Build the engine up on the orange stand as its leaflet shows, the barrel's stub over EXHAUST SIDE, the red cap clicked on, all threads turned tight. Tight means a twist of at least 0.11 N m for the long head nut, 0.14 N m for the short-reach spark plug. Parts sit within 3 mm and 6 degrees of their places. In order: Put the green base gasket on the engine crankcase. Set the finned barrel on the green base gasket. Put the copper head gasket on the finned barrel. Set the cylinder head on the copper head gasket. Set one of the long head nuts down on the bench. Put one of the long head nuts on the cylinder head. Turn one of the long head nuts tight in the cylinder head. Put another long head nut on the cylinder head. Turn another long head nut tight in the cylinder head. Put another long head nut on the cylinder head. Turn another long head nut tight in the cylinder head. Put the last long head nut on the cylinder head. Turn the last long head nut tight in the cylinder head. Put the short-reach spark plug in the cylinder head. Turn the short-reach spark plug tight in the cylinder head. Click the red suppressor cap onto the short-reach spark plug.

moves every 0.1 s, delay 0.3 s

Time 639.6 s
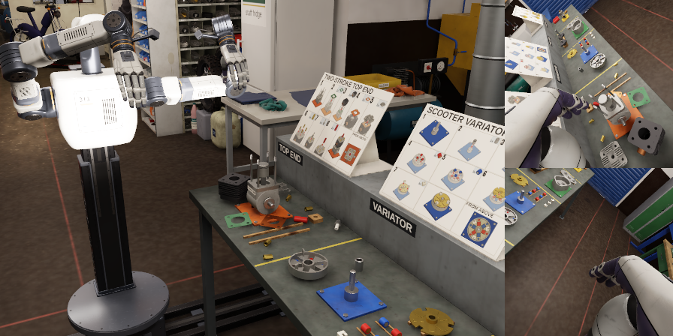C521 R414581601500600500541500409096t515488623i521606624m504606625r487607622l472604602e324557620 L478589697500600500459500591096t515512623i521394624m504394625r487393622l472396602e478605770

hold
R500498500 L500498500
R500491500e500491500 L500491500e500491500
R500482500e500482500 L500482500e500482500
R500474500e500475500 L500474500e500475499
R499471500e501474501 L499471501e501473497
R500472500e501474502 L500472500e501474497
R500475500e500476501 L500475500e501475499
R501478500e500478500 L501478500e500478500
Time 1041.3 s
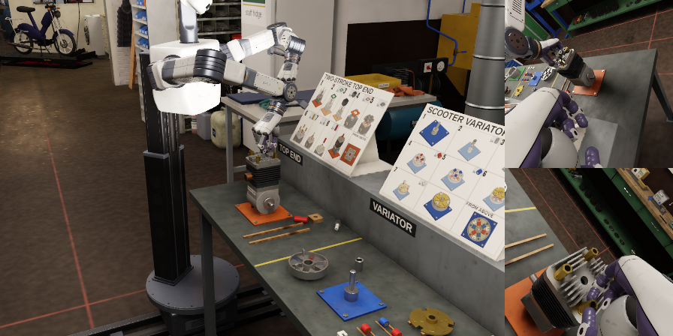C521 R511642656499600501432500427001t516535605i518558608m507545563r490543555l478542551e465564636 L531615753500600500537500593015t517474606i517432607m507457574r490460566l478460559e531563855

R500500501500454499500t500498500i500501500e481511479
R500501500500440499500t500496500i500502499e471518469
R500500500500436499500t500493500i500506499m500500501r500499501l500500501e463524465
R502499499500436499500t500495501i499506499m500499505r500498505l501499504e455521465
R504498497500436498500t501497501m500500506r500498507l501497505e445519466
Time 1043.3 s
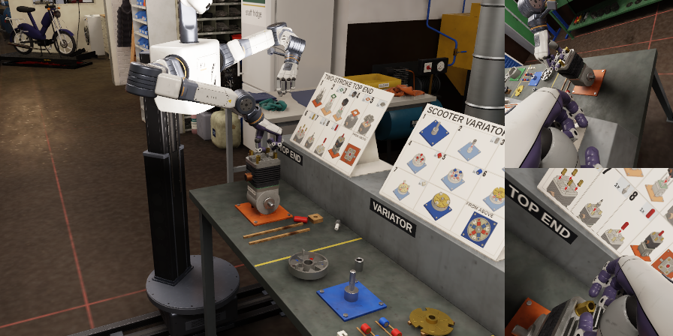C521 R512642656500600500589500546011t517529606i518566608m506544574r490541566l479539560e416571619 L531615753500600500537500593015t517474606i517432607m507457574r490460566l478460559e531563855

R500500501500488500500
R501501500500476500500
R501501500500469500500
R501501500500468500500
R501500501500467500500
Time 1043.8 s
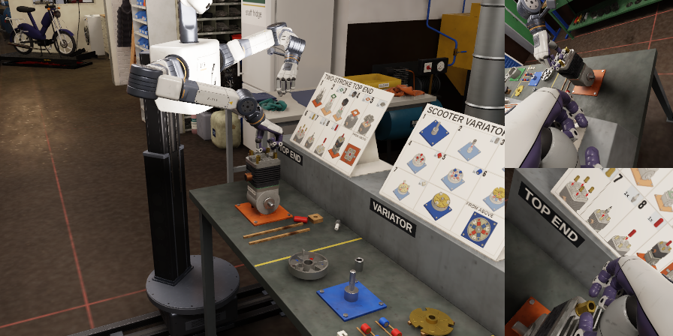C521 R512642656500600499583500556011t517529606i518566608m506544574r490541566l479539560e417572619 L531615753500600500537500593015t517474606i517432607m507457574r490460566l478460559e531563855

R501500501501470500500t500505500i500495500
R500500501501480500500
R500500500i500495500
Rt500498500i501495500
Ri501495500
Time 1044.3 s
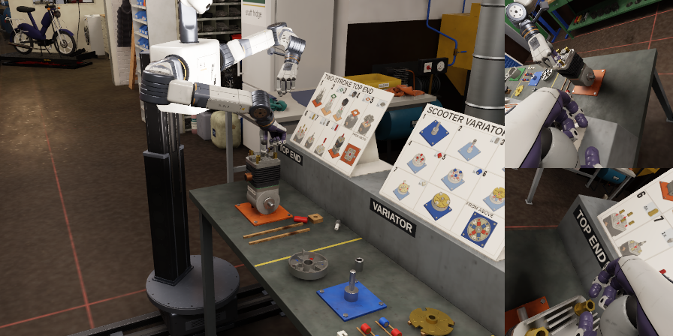C521 R512642656500600500544500590008t517531606i518564608m506544574r490541566l479539560e426576619 L531615753500600500537500593015t517474606i517432607m507457574r490460566l478460559e531563855

Ri501495500
Ri500499500
Rt501507497i501495496m500500498r500500499l500500499
Rt501512495i502490493m500500497r500500497l500500497
Rt501508497i501494496m500500497l501500497
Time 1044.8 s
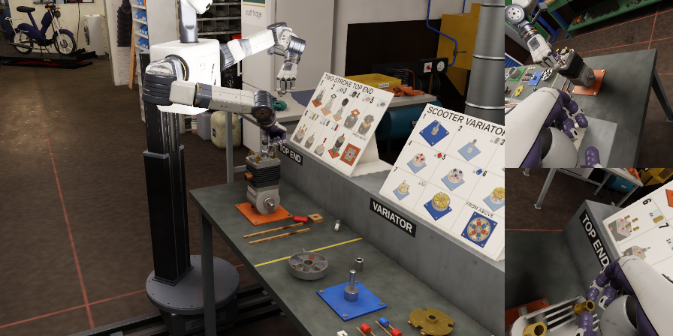C521 R512642657500600500541500591006t517529606i519557609m507544575r490541566l479539560e427577619 L531615753500600500537500593015t517474606i517432607m507457574r490460566l478460559e531563855

R500500500500502500500i501492496m500500497r500500497
R500500500499514500500t500508497i501490495m500500497r500500497l501501497e489495499
R500500500499528500500m500500497
R499500500500537500500t500508496m500500497r500500497
R499501500500539500500t501509495i502490494m500500497r500500497l500500498e476490499
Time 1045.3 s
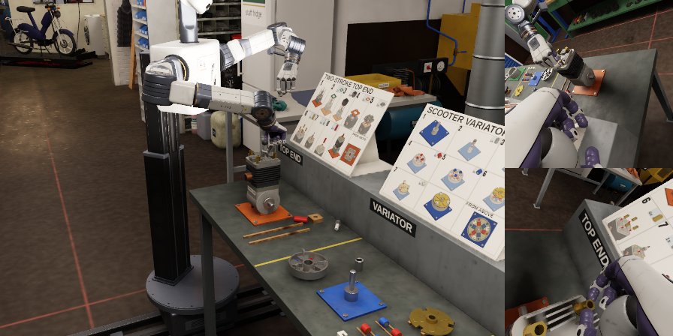C521 R512642656500600500543500590003t518533606i518557608m507544571r490541563l479539557e427577619 L531615753500600500537500593015t517474606i517432607m507457574r490460566l478460559e531563855

R499501500500538500500t503510494i503488493m500500497l500500498
R499501500500538500500t504513493i503486491m500500497r499501497l500500498
R498501501500538500500t505514492i504484490m500500497l500501498e488501500
R498501502500537500500t505515491i504484489e492510499
R498501503500538500500m500501498r500501499l500501499
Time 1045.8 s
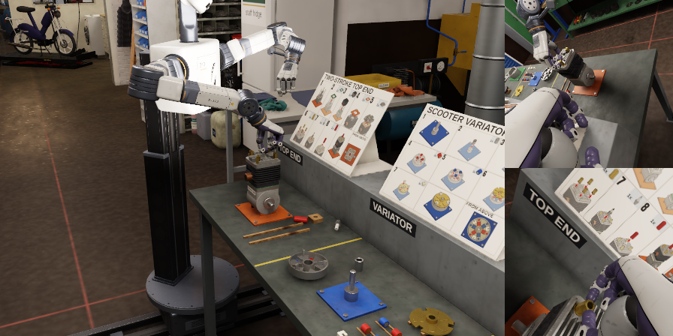C521 R512642656500600500586500550002t515533607i518557608m507544566r491541559l479540553e418573619 L531615753500600500537500593015t517474606i517432607m507457574r490460566l478460559e531563855

R498501503499539500500t507515491
R499501504499536500500
R500500505499530500500
R500500506500526500500
R500500507500525500500
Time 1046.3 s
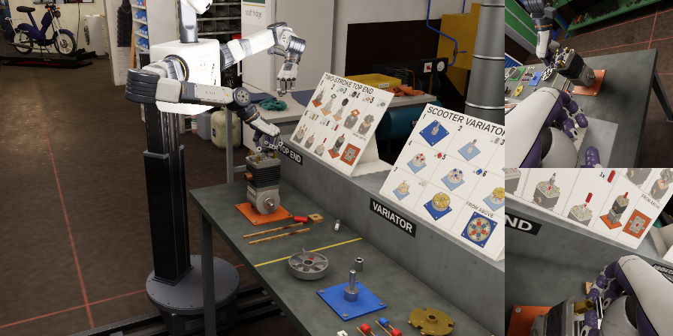C521 R512642655500600500599500490001t512535606i519556607m507545563r490542556l478541551e415575619 L531615753500600500537500593015t517474606i517432607m507457574r490460566l478460559e531563855

R500500508499525500500e526496502
R500499508499525501500
R501499509499524501500t508512493i503487492r500501499
R501499510500524501500t508514493i503485492
R502499510499525501500
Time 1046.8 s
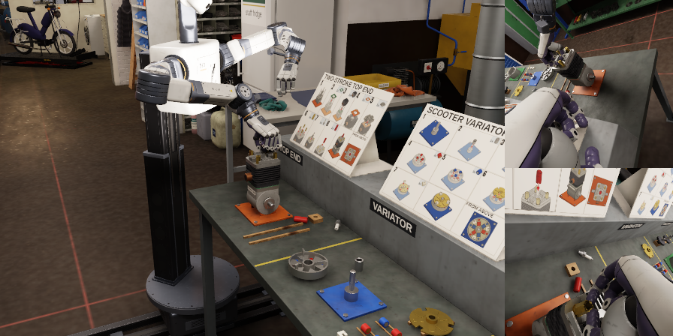C521 R511643654501600500585500448000t511536605i519554606m507545563r490542556l478541551e423575619 L530615752500600500537500593015t517474606i517432607m507457574r490460566l478460559e531563855

R502499511499524501500
R502499511499517501500t509511495i503485491e527496507
Rt507511495
Rt507506497i502490493m500500502r500500501l500500501
Rt505496501i500502498m500498504r500497503l501499503
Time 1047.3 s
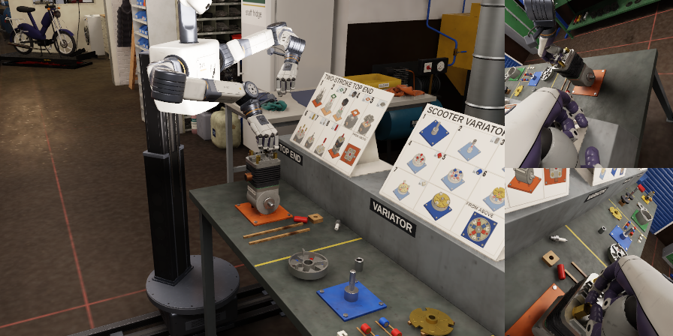C521 R511643654501600500557500418000t510543602i519551606m507545562r490543556l478541551e435575621 L530615752500600500537500593015t517474606i517432607m507457574r490460566l478460559e531563855

Rt505488503i498512500m500498508r500498506l501498507
Rt507486503i498514501m500500507r500498508l500499504
Rt508482505i498513501m500500505r500500507l500499502
Rt510483506i499505501l500500502
Rt511487504m499500503
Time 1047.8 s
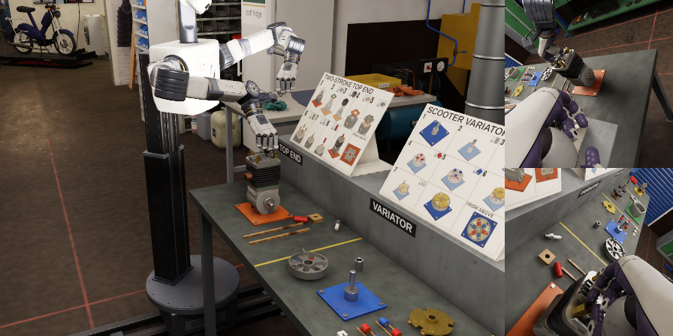C521 R511642654501600500554500416000t509542602i519558607m507543568r490540560l479540556e437574622 L530615752500600500537500593015t517474606i517432607m507457574r490460566l478460559e531563855

Rt504497500i500499500
Rt500503499l500500501
Rt498505499m500500501
Rl500499501
hold
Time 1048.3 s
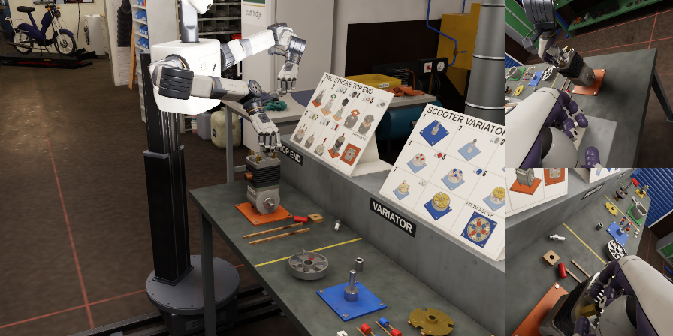C521 R512642657500600500555500416017t519524607i517566608m506544573r490540566l479540558e439574622 L531615754500600500537500593015t517474606i517432607m507457574r490460566l478460559e531563855

hold
hold
R499500499500498500500
R498500498500495500500t500503500i501495500
R498500499
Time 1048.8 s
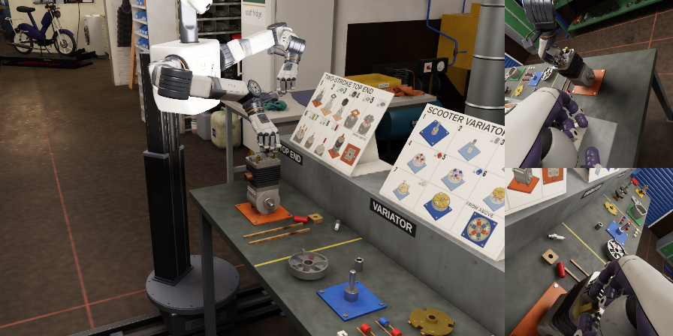C521 R512642657500600500554500416012t518528606i517566608m506543574r490540566l478539559e439574622 L531615753500600500537500593015t517474606i517432607m507457574r490460566l478460559e531563855

Rt500503500i501495500
Rt500503500i500495500
Ri500495500
Rt500503500i500497500
Rt500503500i500501500
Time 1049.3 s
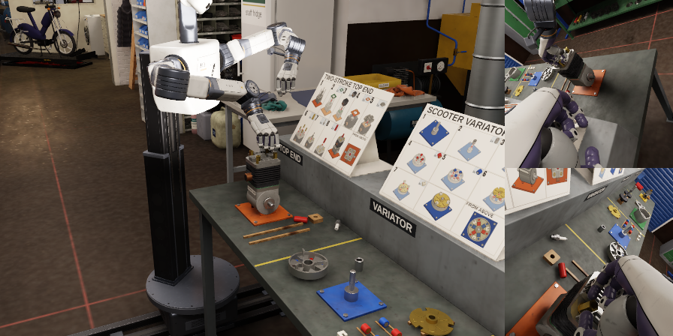C521 R511642656500600500558500419006t518531607i518561608m506543574r490540566l478539559e437574622 L531615753500600500537500593015t517474606i517432607m507457574r490460566l478460559e531563855

Rt500503500
Rt500500499i500499500
Rt500504497i501492497m500500499r500500499l501501499
Rt501509494i502488493m500500497r500500497l501500497
Rt501511494i502487493
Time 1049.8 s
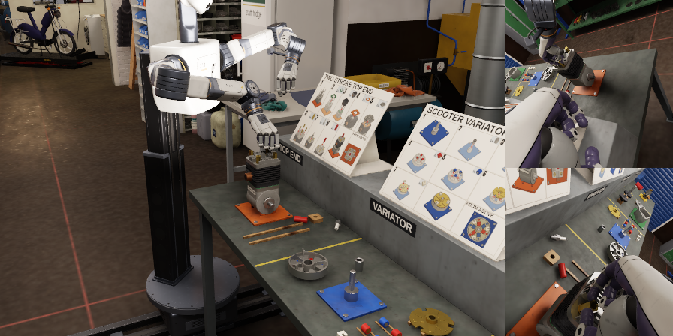C521 R511642656500600500558500419002t518535607i518560608m506544574r490540566l478539559e437574622 L531615753500600500537500593015t517474606i517432607m507457574r490460566l478460559e531563855

R499500500500501500500t501513493i503486492m500500497r500500497l501500497
R499500500500508500500m500500497r500500497l501500497
R499500501500517500500t501514492i503486491m500500497
R499500501500522500500t502516491i504484490m500500497r500500497l500500498
R499500501500523500500i504483489m500500497r500500497l500500498
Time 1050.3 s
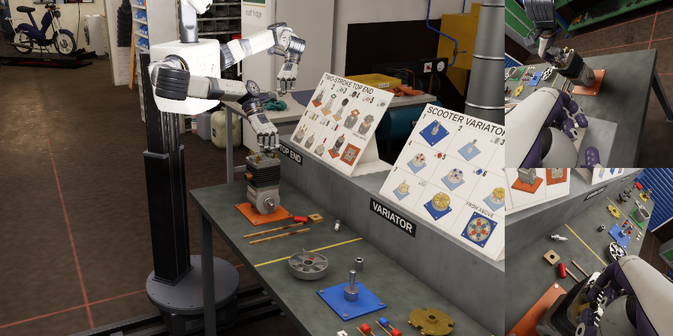C521 R511642656500600500557500418002t518534606i518558608m506544571r490540563l479539556e437574622 L531615753500600500537500593015t517474606i517432607m507457574r490460566l478460559e531563855

R499500501500524500500m500500497e522500508
R499500501500525500500m500500497r499501497l500501498
R499500501500525500500
R499500502501525500500m500501498e519497509
R499500502501526501500e521486512
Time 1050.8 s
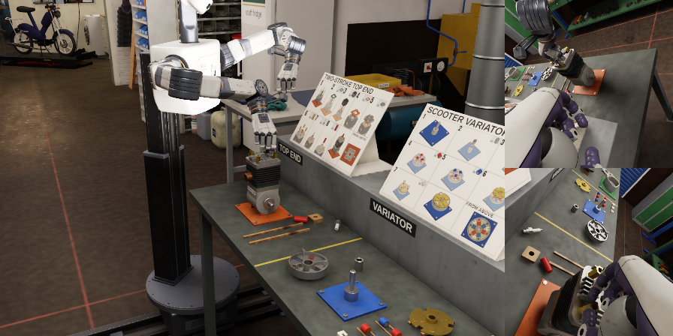C521 R512642656500600500524500403001t515535606i518558608m506544566r491540559l479539553e446575624 L531615753500600500537500593015t517474606i517432607m507457574r490460566l478460559e531563855

R499500502500526501500t506516490m500501498r500502499l500501499e521481513
R498500502500526501500e520486513
R498500502500525500500e517488512
R498500503500525500500e514487511
R497500504500523500500t499511494i503485490l500501500e514486512
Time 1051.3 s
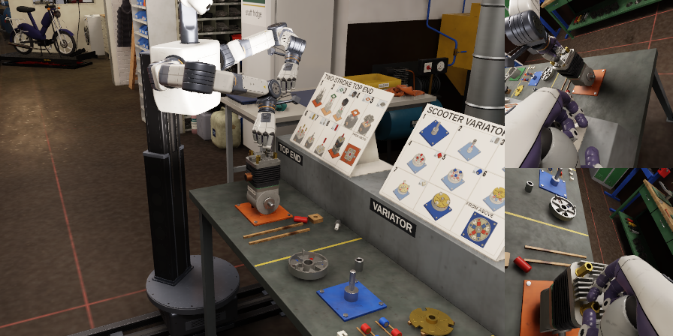C521 R512642656500600500482500402002t515534606i518558608m506545563r490542556l479541551e456571629 L531615753500600500537500593015t517474606i517432607m507457574r490460566l478460559e531563855

R498498506500516500500t499508497i503486492e509490508
R498498506i503487492e504494504
Rt498503499i501492495m500500503r500499502l500499501
Rt498493502i500503499m500498507r500498506l501498505
Rt497486503i499511501m500499508l500499506
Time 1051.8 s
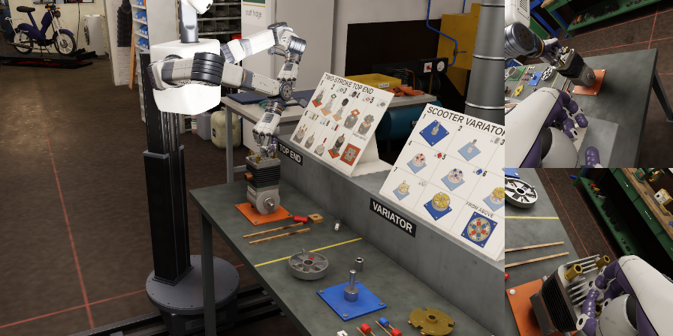C521 R512642655499600500450499414000t521543603i519554607m506545562r490543556l478542551e463565634 L531615753500600500537500593015t517474606i517432607m507457574r490460566l478460559e531563855

Rt497485504i498513501r500499507l500498507
Rt497487503i498511501m500500503l500499504
R499500501500500499500t499495501m500500504r500499503l501499503
Ri500501500r500500502
Rt500501499i500498500
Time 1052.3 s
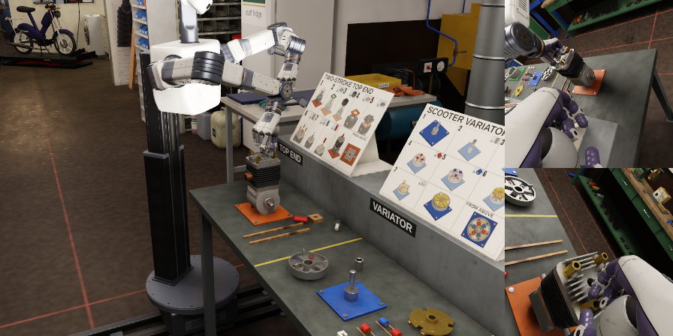C521 R512642657499600500450500414009t518530606i518565607m506544570r490541564l478539558e463565635 L531615753500600500537500593015t517474606i517432607m507457574r490460566l478460559e531563855

hold
hold
hold
R500487498500499500500
R499475493500496499500e490481499
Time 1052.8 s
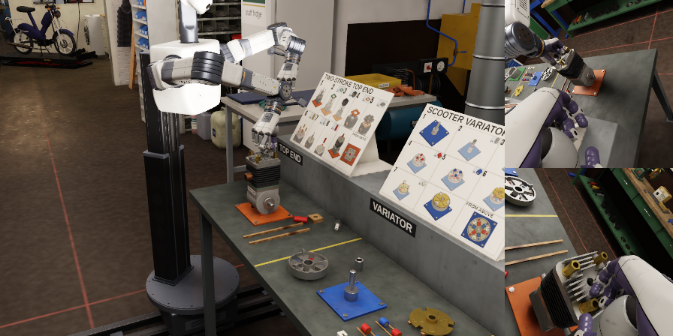C521 R512642657500600500450500414012t517528606i517566608m506543574r490540566l479539560e463565635 L531615753500600500537500593015t517474606i517432607m507457574r490460566l478460559e531563855

R496475476499486497500e472478489
R491486458498476495500e453486478
R488495445498469493500e436499471
R488499441498467492500
R488502440499466492500
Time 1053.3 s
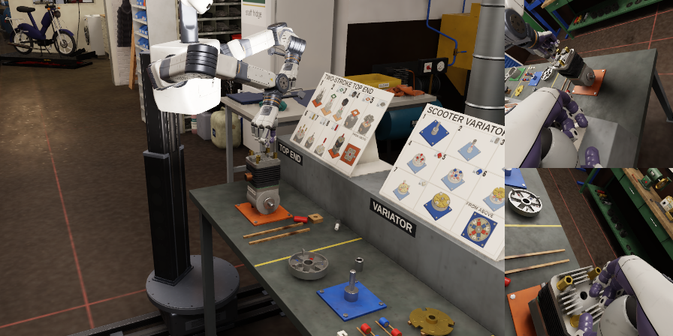C521 R511635651502600499460500408012t517528606i517566607m506543574r490540566l479539560e458560633 L531615753500600500537500593015t517474606i517432607m507457574r490460566l478460559e531563855

R489503441500466492500e412535478
R489504442501466491500
R488506440501466491500
R488508440502466491500
R489510441503467492500
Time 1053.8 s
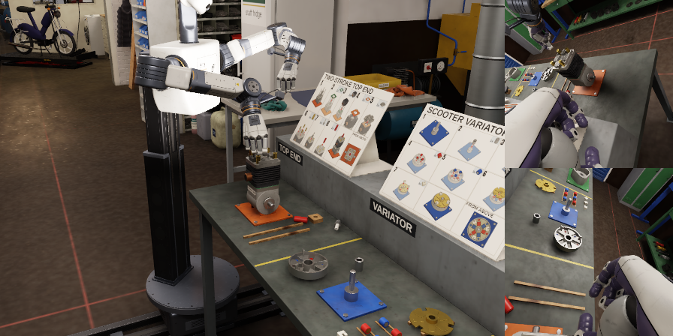C521 R506635624514599504514502401012t517528606i517566607m506543574r490540566l479539560e423565620 L531615753500600500537500593015t517474606i517432607m507457574r490460566l478460559e531563855

R491509447503470493500
R493508453503474494500
R494507458503477495500
R494506462503480495500
R496505467503483496500
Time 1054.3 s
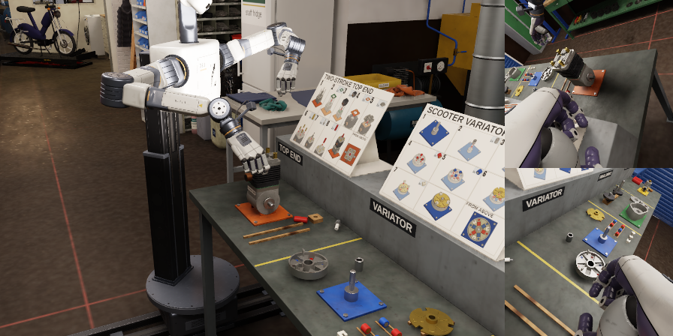C521 R501639597520596518563502423012t517528606i517566607m506543574r490540566l479539560e395578621 L531615753500600500537500593015t517474606i517432607m507457574r490460566l478460559e531563855

R498503479501489497500
R500501491
hold
R500499501500500500500
hold
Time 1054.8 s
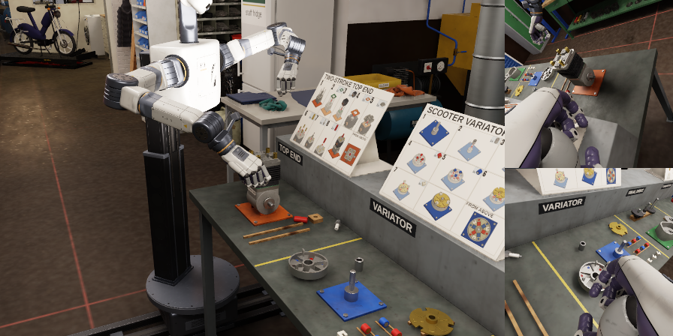C521 R499642583519594528582500443012t517528606i517566607m506543574r490540566l479539560e398579620 L531615753500600500537500593015t517474606i517432607m507457574r490460566l478460559e531563855

R500500500
B500501504
B502502517
B505505535
B507508551
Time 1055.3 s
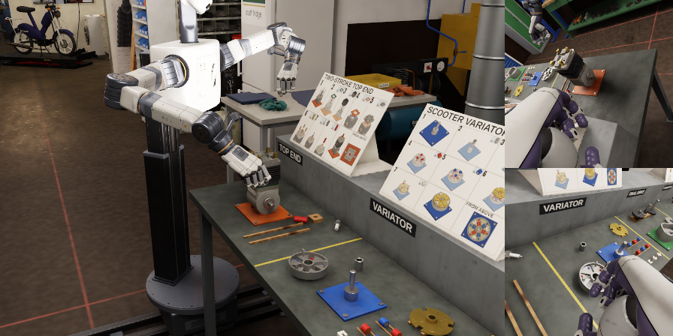C521 R499641583519594528582500443012t517528606i517566607m506543574r490540566l479539560e398580620 L531615753500600500537500593015t517474606i517432607m507457574r490460566l478460559e531563855

B508509562
B509509566
B509508563
B508507554
B506505539
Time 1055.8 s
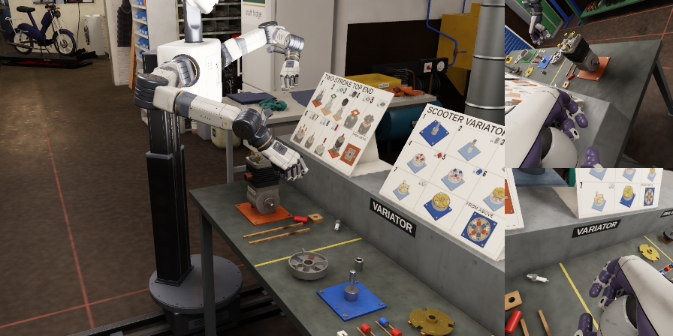C521 R531641599515594531590500457012t517528606i517566607m506543574r490540566l479539560e421580620 L535615772500600500521500598015t517474606i517432607m507457574r490460566l478460559e521563870

B504502522
hold
hold
hold
hold
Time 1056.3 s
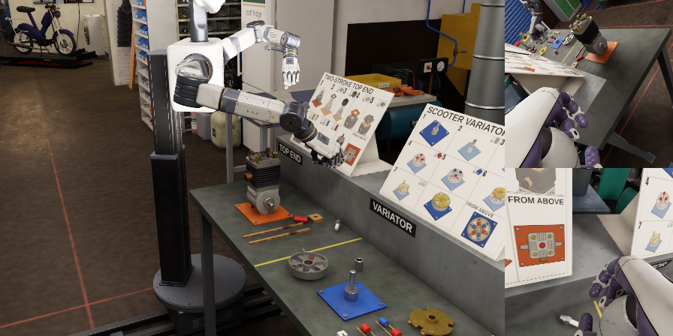C521 R558641618510594532596500471012t517528606i517566607m506543574r490540566l479539560e450580622 L537615790500600499507501600015t517474606i517432607m507457574r490460566l478460559e505563886

hold
hold
hold
hold
hold
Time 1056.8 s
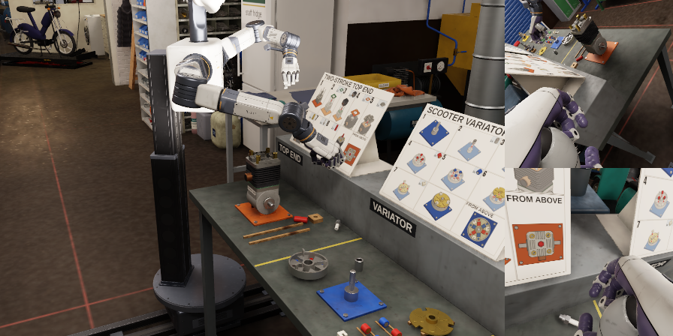C521 R557641617510594532595500470012t517528606i517566607m506543574r490540566l479539560e450580622 L536615789500600500507500600015t517474606i517432607m507457574r490460566l478460559e506563886

hold
hold
Rt500499502i499501503
Rt501493510i498510512
Rt502481517i497525517
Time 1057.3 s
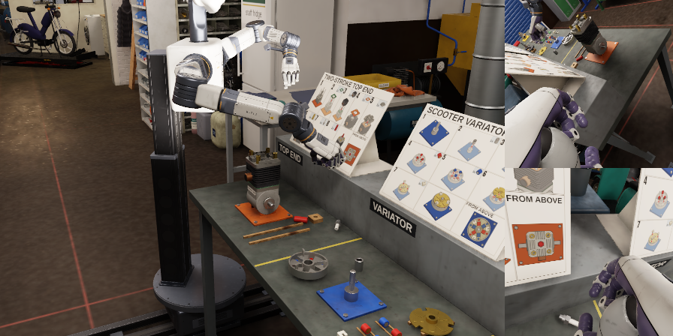C521 R557641617510594532596500470012t517528606i517566607m506543574r490540566l479539560e450580622 L536615789500600500507500600015t517474606i517432607m507457574r490460566l478460559e506563886

Rt499468515i498534512
Rt498469507i500528504
Rt498479501i501514499
Rt498491499i501505499
Rt499496499
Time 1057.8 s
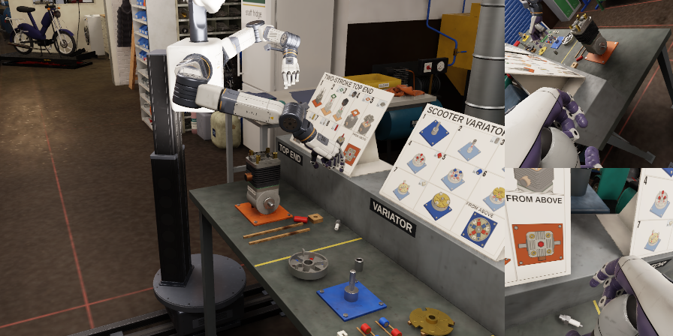C521 R558641617510594532596500470052t518503624i514597625m506543574r490540566l479539560e450580622 L536615789500600500507500600015t517474606i517432607m507457574r490460566l478460559e506563886

hold
Rt499501500i500499500
R501507499t500513501i500488502
R504518498t500516501
R508532497t500514501i500485501
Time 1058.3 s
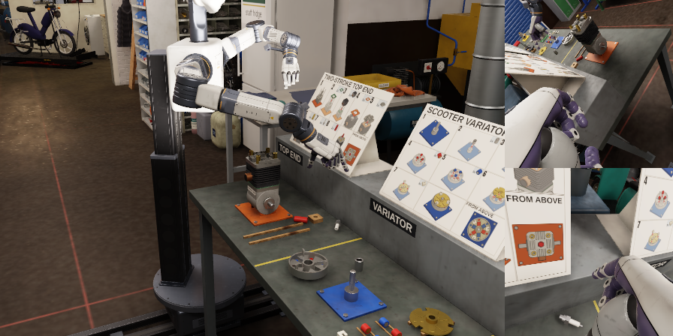C521 R558641617510594532596500470072t516488623i515606624m506543574r490540566l479539560e450580622 L536615789500600500507500600015t517474606i517432607m507457574r490460566l478460559e506563886

R511542495t500512500i500488500
R512549494t500513500i500489500
R512551494t500513500i500489500
R511551494t500511500i500488500
R511550494t500509500i500488500
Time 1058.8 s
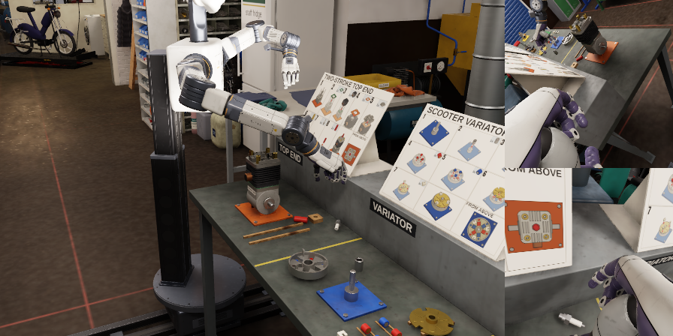C521 R561654616510594533596500471042t515508625i515586625m506543574r490540566l479539560e456582623 L536615789500600500507500600015t517474606i517432607m507457574r490460566l478460559e506563886

R510544495t500508500i500488500
R508535497t500508500i500494500
R505522498t500503500i500494500
R502510499t500504500i500497500
Rt500506498i501491498r500500499l500500499
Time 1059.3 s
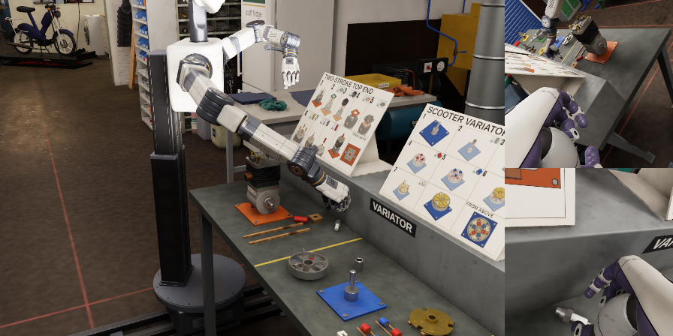C521 R566677613510594533596500471018t515523625i515569626m506543574r490540566l479539560e469594627 L536615789500600500507500600015t517474606i517432607m507457574r490460566l478460559e506563886

Rt500502499i500498499l500500499
R500500500i499501500l500501500
R500502500t499498501l500500501
R501510500r500500501
R501518500i500501500
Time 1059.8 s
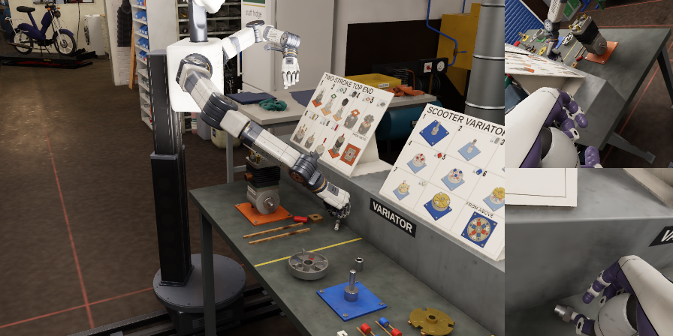C521 R567681613510594532596500470008t516530623i516562625m506543574r490540566l479539559e471598629 L536615789500600500507500600015t517474606i517432607m507457574r490460566l478460559e506563886

R500522500
R500519499e503520506
R500516500
R499512499500500500500
R500507500
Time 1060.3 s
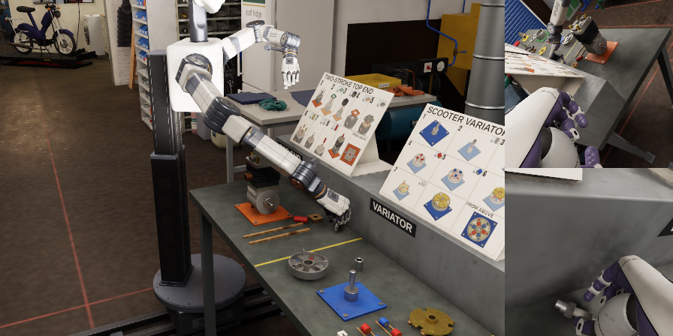C521 R567688613510594533596500471011t515528625i515565625m506544574r490540566l479539560e473602630 L536615789500600500507500600015t517474606i517432607m507457574r490460566l478460559e506563886

hold
hold
Rt500502500
Rt500506500i500496500
hold
Rt500505500i500496500
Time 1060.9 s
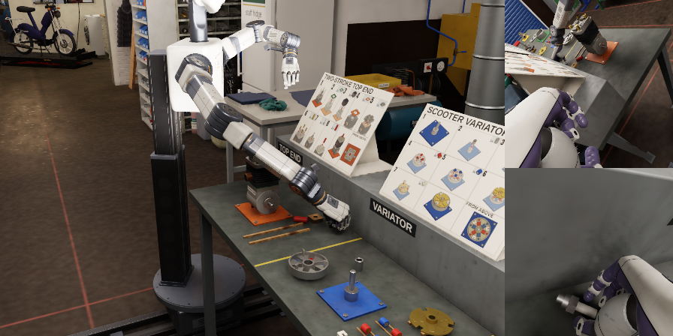C521 R567692613510594533596500471011t515528625i515565625m506544574r490540566l479539560e474607632 L536615789500600500507500600015t517474606i517432607m507457574r490460566l478460559e506563886

Rt500505500i500495500
Rt500505500
Rt500505500i500495500
Rt501505498i501496498r500500499l500500499
Rt502511496i502489496m500500497r500500497l500500497
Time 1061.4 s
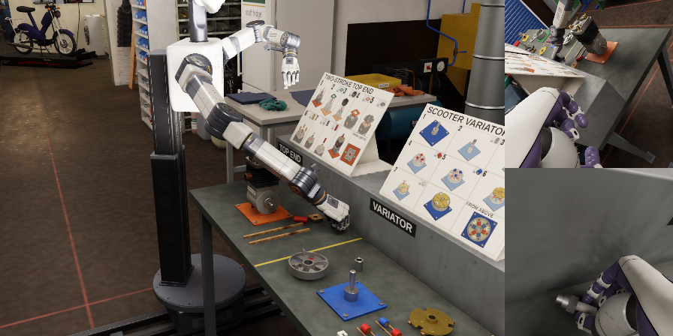C521 R567692613510594533596500471002t515535625i516560626m506544574r490540566l479539560e474607632 L536615789500600500507500600015t517474606i517432607m507457574r490460566l478460559e506563886

Rt502517493i503484493l501500497
Ri503484494m500500497r500500497
Rt502517494i503483494m500500497r500500497l501501497
Rt502516494m500500497
Rm500500497r500500497
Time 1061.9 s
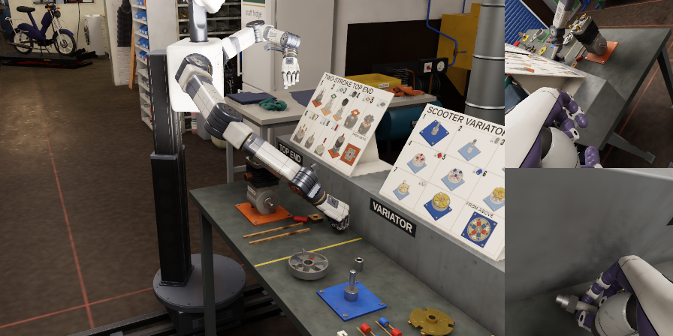C521 R567692613510594533596500471000t515537624i516559625m506544571r490540564l479539557e474607632 L536615789500600500507500600015t517474606i517432607m507457574r490460566l478460559e506563886

Rm500500497r500500497l500500498
hold
R500499500m500500497r500501497l500500498
R500495500
R500490500m500500497l500501498
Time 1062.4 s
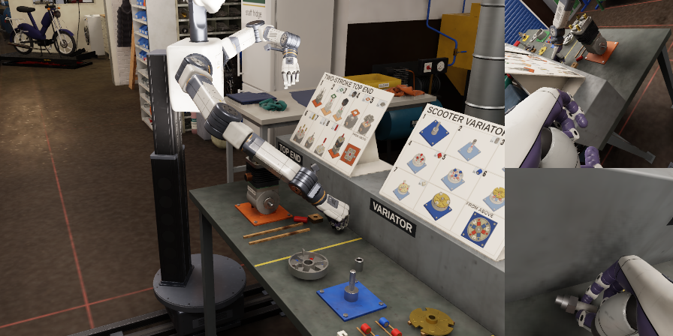C521 R567692613510594533596500471000t515537624i517558625m506544567r490540560l479540554e474607632 L536615789500600500507500600015t517474606i517432607m507457574r490460566l478460559e506563886

R500486500
R500484500m500501498r499501499
R500480500
R500478500
R500484501t503516494r500501499l500501499
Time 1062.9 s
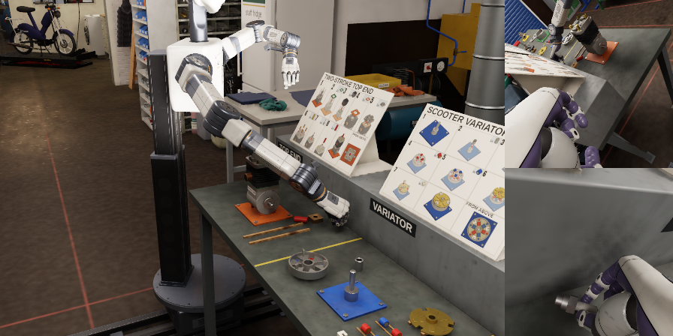C521 R567688613510594532596500471000t515537624i517558625m507544563r490541557l479541551e473605631 L536615789500600500507500600015t517474606i517432607m507457574r490460566l478460559e506563886

hold
R500499500
hold
hold
R496493498
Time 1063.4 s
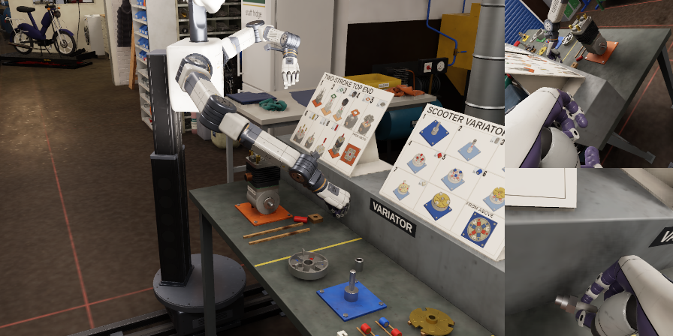C521 R567681613510594532596500470000t515537624i517558625m506545563r490543556l478542551e470600629 L536615789500600500507500600015t517474606i517432607m507457574r490460566l478460559e506563886

R488483495
R480469491
R474459488
R479450490
R489446496
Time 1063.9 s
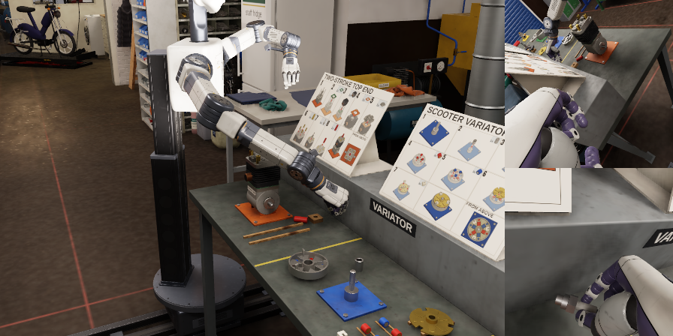C521 R564677612510594532596500471000t515537624i517558625m506545563r490543556l478542550e468598628 L536615789500600500507500600015t517474606i517432607m507457574r490460566l478460559e506563886

R506446503
R519448509
R525456511e515487501
R523466511
R514479506
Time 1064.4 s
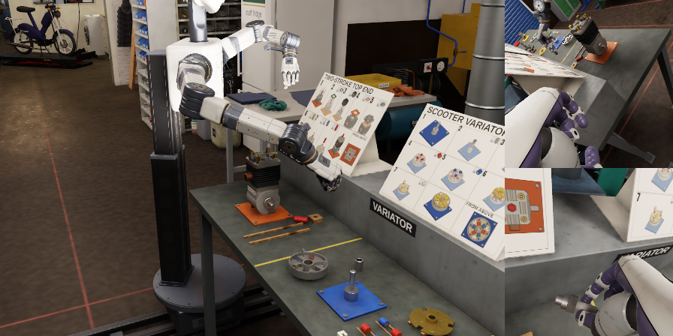C521 R559653609510594532595500470000t515537624i517558625m506545563r490543556l478542550e455588623 L536615789500600500507500600015t517474606i517432607m507457574r490460566l478460559e506563886

R506490503
hold
hold
hold
B499500498
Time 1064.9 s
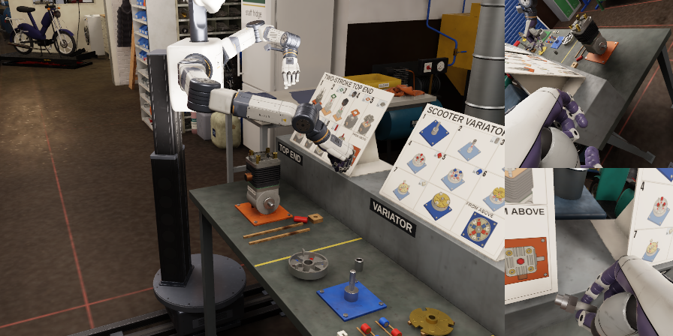C521 R567641613510594532596500471000t515537624i517558625m506545563r490543556l478542550e460584624 L536615789500600500507500600015t517474606i517432607m507457574r490460566l478460559e506563886

B497498489
B493495472
B488493455
B484490441
R497500498 B483487435
